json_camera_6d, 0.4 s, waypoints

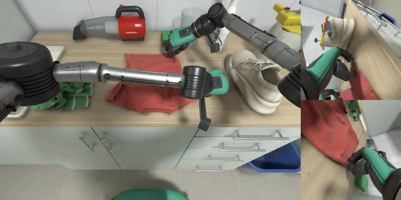R 102 -206 640, -10 24 96, -99 5 -12, 0, tips 16 44 122, 24 55 125, 5 47 122, -10 43 56, -22 42 51. L 201 -32 517, 0 5 100, -99 16 0, 37, tips 15 -21 124, 23 -73 125, 6 -74 125, -10 -40 66, -22 -39 59. Base. Head 0 46. Camera 1291, 0 -60 -80
{"right": {"position": [0.102, -0.206, 0.640], "rotation": [0.077, 0.968, -0.238, -0.992, 0.050, -0.117], "gripper": 0.000, "thumb": [0.016, 0.044, 0.122], "index": [0.024, 0.055, 0.125], "middle": [0.005, 0.047, 0.122], "ring": [-0.010, 0.043, 0.056], "little": [-0.022, 0.042, 0.051]}, "left": {"position": [0.201, -0.032, 0.517], "rotation": [0.165, 0.985, -0.049, -0.986, 0.165, -0.004], "gripper": 0.037, "thumb": [0.015, -0.021, 0.124], "index": [0.023, -0.073, 0.125], "middle": [0.006, -0.074, 0.125], "ring": [-0.010, -0.040, 0.066], "little": [-0.022, -0.039, 0.059]}, "base": [0.000, 0.000, 0.000], "head": [0.001, 0.801]}

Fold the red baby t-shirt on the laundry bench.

{"right": {"position": [0.102, -0.206, 0.640], "rotation": [0.077, 0.968, -0.238, -0.992, 0.050, -0.117], "gripper": 0.000, "thumb": [0.018, 0.057, 0.117], "index": [0.022, 0.044, 0.121], "middle": [0.005, 0.045, 0.121], "ring": [-0.010, 0.044, 0.056], "little": [-0.022, 0.042, 0.051]}, "left": {"position": [0.195, -0.032, 0.517], "rotation": [0.180, 0.982, -0.055, -0.983, 0.181, 0.017], "gripper": 0.026, "thumb": [0.015, -0.026, 0.124], "index": [0.023, -0.064, 0.125], "middle": [0.006, -0.068, 0.125], "ring": [-0.010, -0.040, 0.066], "little": [-0.021, -0.039, 0.060]}, "base": [0.000, 0.000, 0.000], "head": [0.002, 0.801]}
